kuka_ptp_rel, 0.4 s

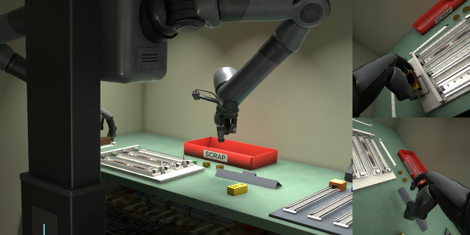R joints 81 71 -128 133 -3 -40 102, 413 -110 995, -1 0 -100, 87 49 0, 19, tips 17 22 107, 26 71 109, 6 44 74, -13 40 67. L joints -46 69 -10 129 7 -31 56, 340 367 942, -1 -1 -100, -100 1 1, 55, tips 17 -11 123, 27 -82 125, 6 -82 125, -14 -42 56. Torso joints 826. Base. Camera -890 -1034 1331, 75 64 -16, 65 -76 2

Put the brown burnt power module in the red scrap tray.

R: PTP_REL {A1 -0.05, A2 0.09, A3 -0.02, A4 0.05, A5 -0.13, A6 0.00, A7 0.02}
L: PTP_REL {A1 -0.92, A2 0.93, A3 1.18, A4 1.06, A5 0.70, A6 -0.20, A7 0.09}
L: GRIP(38.5)
L: SET_thumb({thumb_x 3.5, thumb_y -26.8, thumb_z -13.6})
L: SET_index({index_x -1.1, index_y 15.2, index_z -4.1})
L: SET_middle({middle_x 0.0, middle_y 14.2, middle_z -5.6})
